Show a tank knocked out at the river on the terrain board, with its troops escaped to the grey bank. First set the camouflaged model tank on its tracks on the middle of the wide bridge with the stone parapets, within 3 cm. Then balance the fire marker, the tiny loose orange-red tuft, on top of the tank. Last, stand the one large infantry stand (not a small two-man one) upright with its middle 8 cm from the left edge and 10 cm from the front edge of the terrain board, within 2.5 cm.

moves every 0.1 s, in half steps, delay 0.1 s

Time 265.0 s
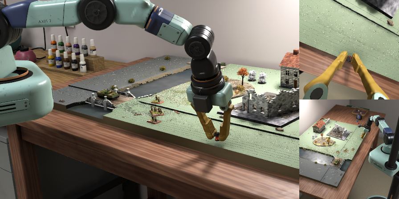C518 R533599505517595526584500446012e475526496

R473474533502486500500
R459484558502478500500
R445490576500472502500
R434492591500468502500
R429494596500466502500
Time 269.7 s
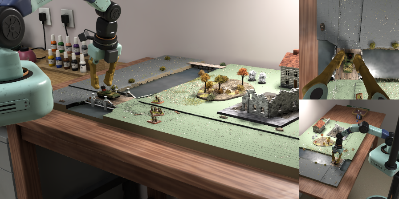C518 R460593601481595525580500560026e448514548

R519476479500496498500
R540490461501494498500
R560500442501490498500
R576504425503486495500
R584508415502484493500
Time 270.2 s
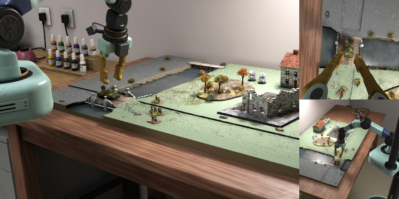C518 R470589592482595525576498565029e451509543

R589512412502484493500
R589518412500484494500
R586520415500486492500
R577522421500486492500
R561520439500490494500
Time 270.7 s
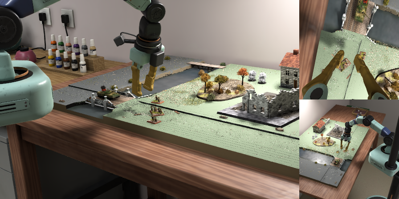C518 R493593569483595525566492574029e463511532

R541514459499492496500
R523508478
R510504491500498498500
hold
hold
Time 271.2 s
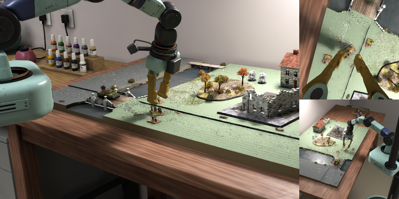C518 R500595562484596525562490578029e468517527

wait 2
R500504500
R500510500
R499518502
R499526502
R499530502
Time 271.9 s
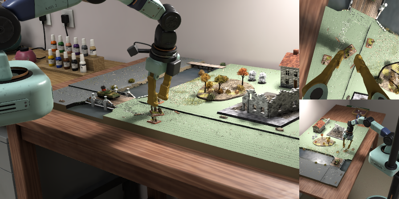C518 R500597562484596525562490578029e469518527

R499528502
R499522502
R500514500
hold
hold
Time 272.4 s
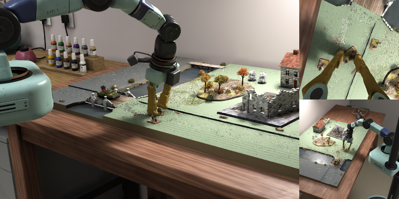C518 R500603563484596525562490578029e469522528

R500504500500502500479
R500506500
R500506500500500500500
hold
hold
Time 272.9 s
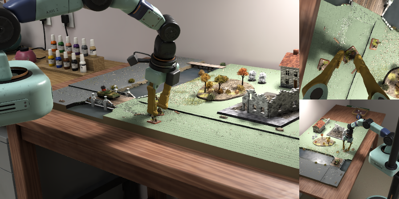C518 R500603562484596525563490577025e469522528

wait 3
R502504501500500500497
R502504501500500500497
R502504501500500500497
hold
hold
R500496500
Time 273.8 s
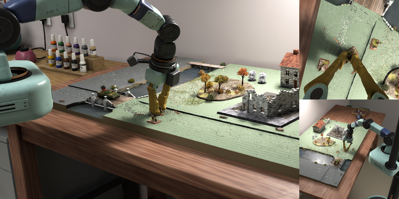C518 R500603563485596525563490577010e469522528

R500486500
R499468502
R493454506
R482452517500504500500
R467460531500510500500
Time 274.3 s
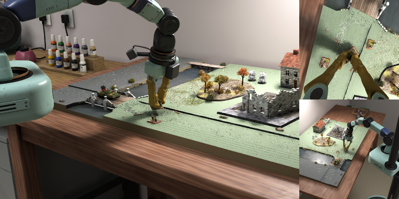C518 R500597563485596525563490577010e468517528

R445464551500514500500
R426464568500518502500
R415468579500520502500
R412472584500522502500
R410480584500522502500
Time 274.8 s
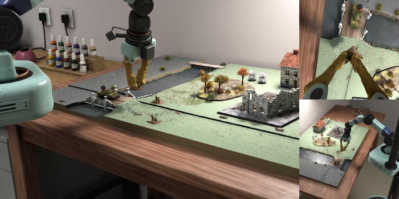C518 R484588577489596526572490568010e457505534

R410490584500522502500
R408504587502522501500
R408514587502522501500
R410526586502522501500
R410534586502522501500
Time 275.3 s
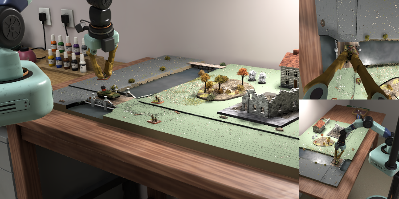C518 R458587601495596528585490551010e441505547

R413540581502520501500
R421540573502518501500
R440534556502514501500
R458526539502510501500
R479514522502506501500
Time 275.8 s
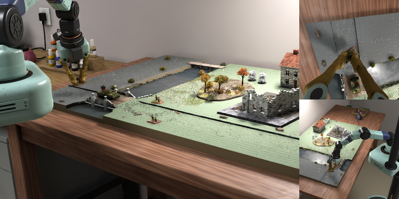C518 R440596618499596529592490538010e431518556

R492506510
hold
hold
hold
hold
R500502500
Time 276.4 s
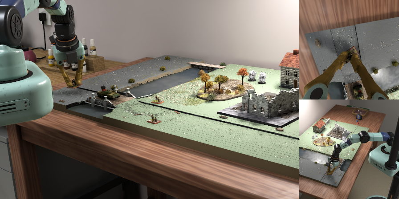C518 R437598621499596529593490535010e430522557

R500508498
R500512498
R500518498
R500522500
R500520500
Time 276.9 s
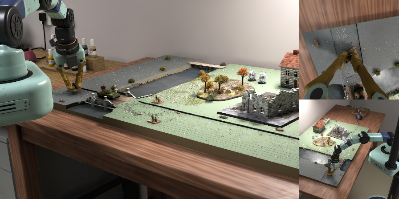C518 R437601621499596530593490535010e430525558

R502516500500500500513
R502508500
R500504500
hold
hold
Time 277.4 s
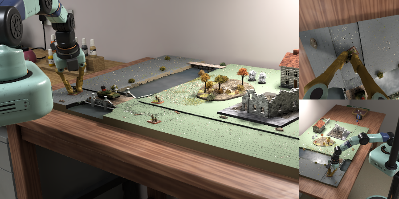C518 R437603621499595530593490535014e430526558

hold
hold
hold
R500500498
R500492498
R500474498
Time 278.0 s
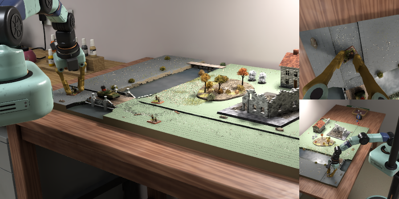C518 R437603621499596529593490535023e430525558

R500456494500500500537
R499448488
R499450480
R496454466
R495456454
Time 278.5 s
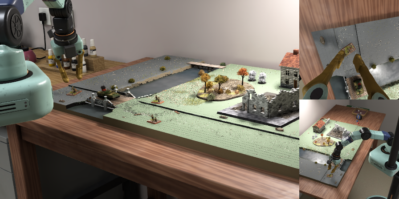C518 R436592618499595530593490535033e429516555

R494462450
R495470456
R497482472
R499492488
R500498498
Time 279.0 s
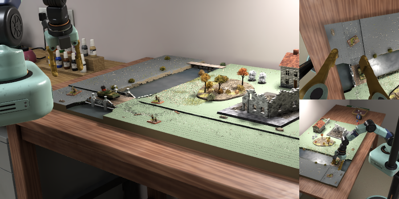C518 R435584608499595530593490535060e429501548

hold
hold
hold
hold
hold
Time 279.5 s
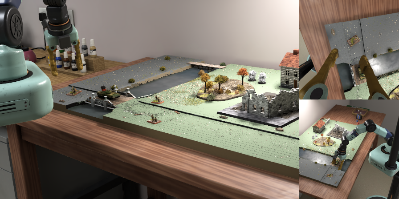C518 R435584608499596529593490535060e429501548

hold
hold
hold
hold
hold
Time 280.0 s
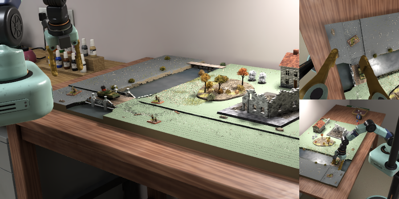C518 R435584608499596529593490535060e429501548

done
